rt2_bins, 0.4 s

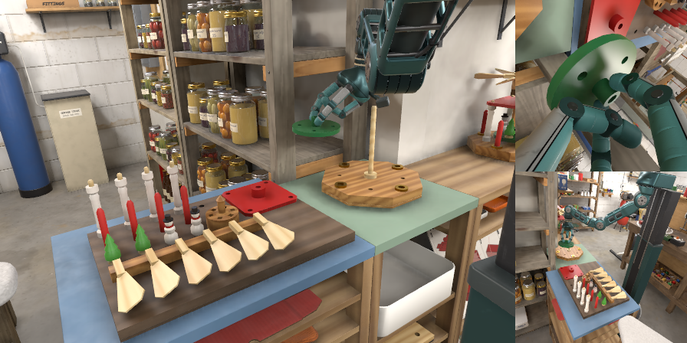R 565 -129 992, 18 70 -69, 13 68 72, 31, tips 0 29 106, 17 10 156, -20 11 157. Base. Camera -216 317 1213, 88 -30 -36, -35 -94 -6

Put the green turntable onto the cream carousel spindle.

0 120 69 174 129 132 157 228 128 128 128 128 128 128 128 128 128 128 128 128
